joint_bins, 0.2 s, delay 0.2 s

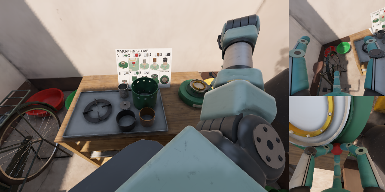R joints -62 122 -46 71 -133 -46 57, 203 -735 933, -1 0 -100, -77 -64 0, 25, tips 0 -20 146, 17 9 147, -18 12 146. L joints 80 81 -39 130 -116 70 -76, 474 309 1394, 86 -38 -35, -39 -92 5, 142, tips 0 82 147, 71 -41 147, -71 -41 147. Torso joints 483. Base. Head -38 49. Camera 85 -50 1516, 52 -41 -75, -62 -78 0

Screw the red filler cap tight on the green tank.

128 128 128 128 128 128 128 22 128 116 133 145 134 137 116 141 136 128 128 128 128 128 128 128 255 128 128 128 128 128 128 128 128 128 128 128 128 128 128 128
